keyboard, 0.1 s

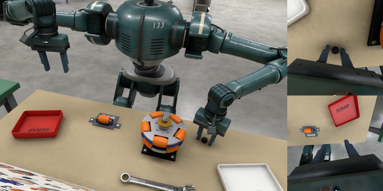R -298 350 602, 0 100 0, -100 0 8, 58. L 257 557 468, 0 100 0, -81 0 58, 36. Base. Camera 1369, 3 61 79, 100 -5 0

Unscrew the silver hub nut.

L> r4
